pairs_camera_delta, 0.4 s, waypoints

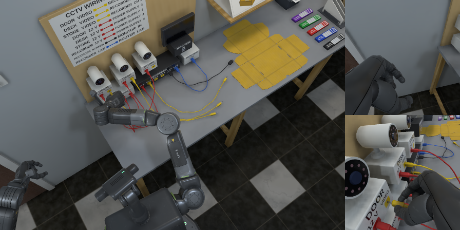R -307 -102 1497, -37 -20 91, 83 -51 23, 0, tips 16 36 124, 16 57 125, 7 45 63, -10 43 56, -22 42 51. L -551 230 1237, 38 12 92, 65 67 -36, 17, tips 15 -25 124, 15 -70 125, 6 -43 74, -10 -40 66, -21 -39 59. Base. Camera 2246, -3 -45 -89

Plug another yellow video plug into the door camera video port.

R: position x=-5 y=-4 z=+1 rotation rx=-1.1 ry=-0.6 rz=+3.8 grip=-1 thumb thumb_x=+4 thumb_y=+28 thumb_z=-13 index index_x=+5 index_y=-27 index_z=-13 middle middle_x=+0 middle_y=+0 middle_z=+0 ring ring_x=+0 ring_y=-1 ring_z=+0 little little_x=+1 little_y=+0 little_z=+0 | L: position x=+0 y=+0 z=+0 rotation rx=+0.1 ry=+0.0 rz=+0.0 grip=-1 thumb thumb_x=+0 thumb_y=+0 thumb_z=+0 index index_x=+0 index_y=+0 index_z=+0 middle middle_x=+0 middle_y=+0 middle_z=+0 ring ring_x=+0 ring_y=+0 ring_z=+0 little little_x=+0 little_y=+0 little_z=+0 | base forward=+0 left=+0 turn_left=+0.0
